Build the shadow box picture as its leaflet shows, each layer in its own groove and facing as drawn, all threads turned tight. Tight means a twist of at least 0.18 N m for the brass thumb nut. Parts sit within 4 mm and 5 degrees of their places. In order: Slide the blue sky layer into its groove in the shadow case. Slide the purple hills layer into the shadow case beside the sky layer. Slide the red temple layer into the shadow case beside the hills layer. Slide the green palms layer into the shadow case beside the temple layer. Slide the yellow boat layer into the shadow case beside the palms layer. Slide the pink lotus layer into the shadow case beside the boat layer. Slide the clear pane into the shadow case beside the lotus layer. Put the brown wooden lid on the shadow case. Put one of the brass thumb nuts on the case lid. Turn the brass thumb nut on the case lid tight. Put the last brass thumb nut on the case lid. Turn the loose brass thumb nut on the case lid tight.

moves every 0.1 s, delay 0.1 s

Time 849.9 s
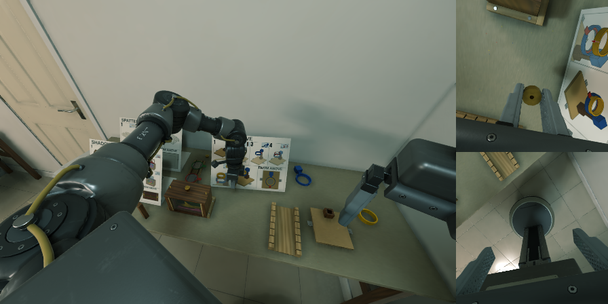C541 R550559269500600500581500442110e602484229 L505662376500600500519500598024e454561364 E536540

L482484499500479500500
L469480499499467500500
L459481499499457500500
L456486499500452500500
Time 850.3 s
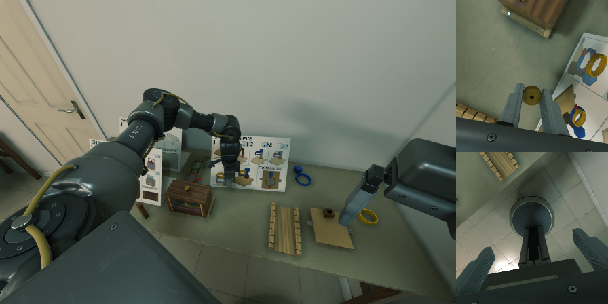C541 R550559269500600500581500442110e601484229 L497657376500600500490500599024e444559364 E536540

L455491499500451500500
L456495499500452501500
L457496499500451501500e460499490
L457497499500451500500e460498488
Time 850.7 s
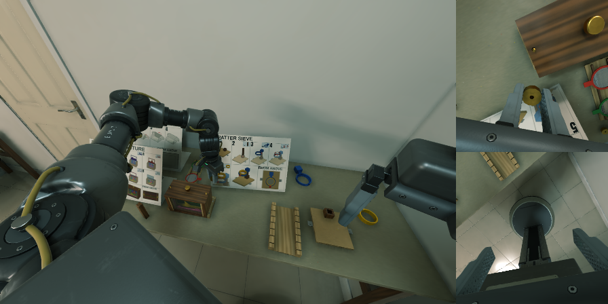C541 R550559269500600500581500442110e602484229 L478652376500600500426500568024e425559361 E536540

L457497499500451500500
L456498499499451500500
L455498498499451500500
L456497499500452501500
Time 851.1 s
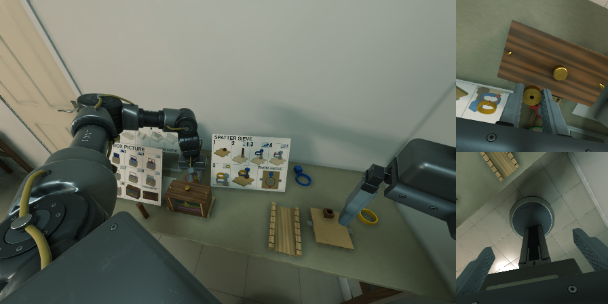C541 R550559269500600500581500442110e602484229 L459651375500600500400500500024e407559355 E536540

L457498499500451501500
L457498499500451500500
L458497499500453500500
L466497499500463501500
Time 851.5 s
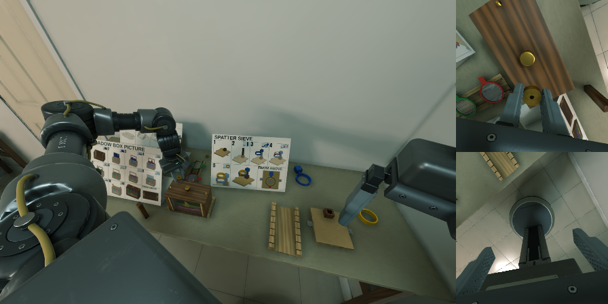C541 R550559269500600500581500442110e602484229 L440650375500600500426500433024e392560345 E536540

L476499499500474501500
L488500500500486500500
L497500500500495500500
hold
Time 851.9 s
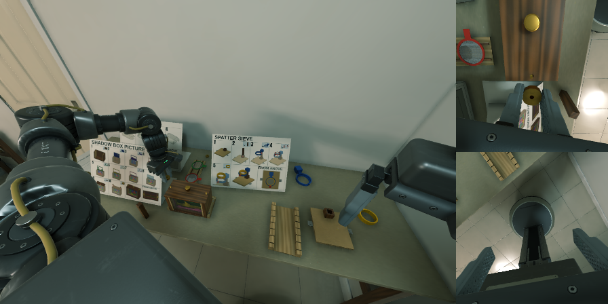C541 R550558269500600500581500442110e602484229 L429649375500600500459500409024e385560340 E536540

hold
L501511500
L501522500
L501526500
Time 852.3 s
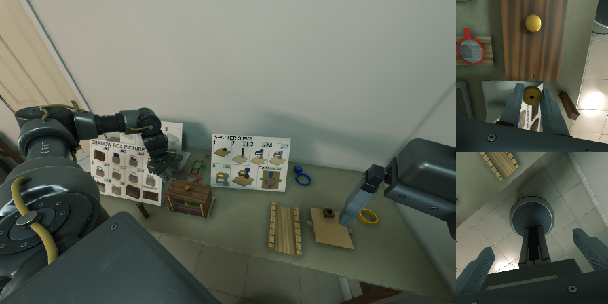C541 R550559269500600500581500442110e602484230 L429651375500600500460500408024e385561340 E536540

L501524500e506502506
L500517500e505501504
L501510500
L500507499
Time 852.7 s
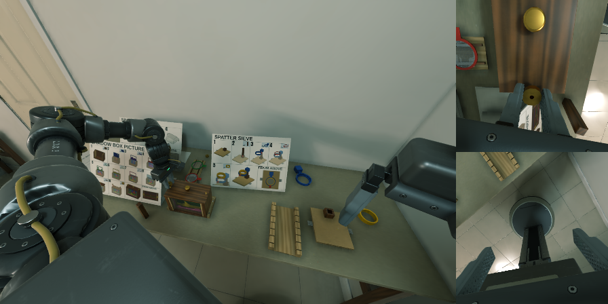C541 R550558269500600500581500442110e602484229 L429661375500600500460500408024e388562342 E536540

L500506499
hold
L500501500
hold
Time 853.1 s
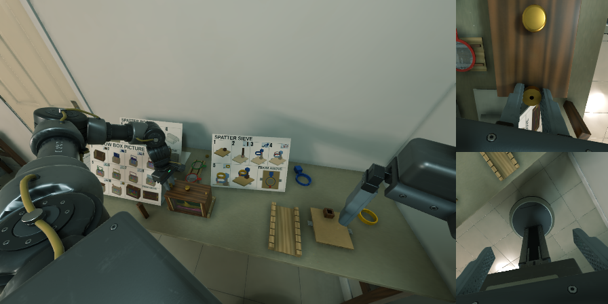C541 R550558269500600500581500442110e602484229 L429664375500600500460500408023e388563343 E536540

hold
L500501500500522500500
L500501500500544500500
L500501500500552500500
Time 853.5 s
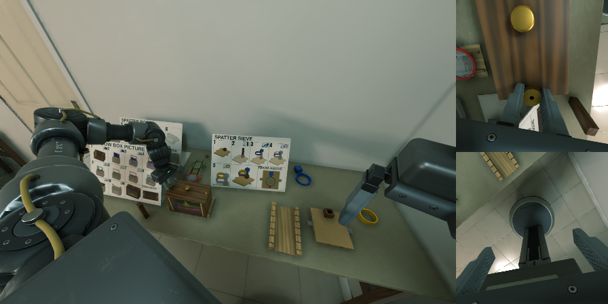C541 R550558269500600500581500442110e602484230 L429664375500600500449500414023e388563343 E536540

L500501500500553500500
L500501500500553500500
L500501500500553500500
L500501500500554500500e501495502
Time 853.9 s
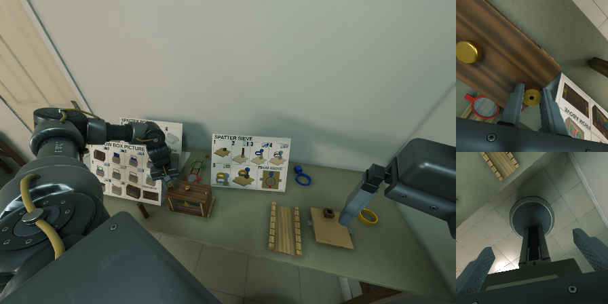C541 R550558269500600500581500442110e602484230 L429664375500600500401500484022e388563343 E536540

L501501501500554500500
L501501501500554500500
L501501501500553500500
L501501500499553500500
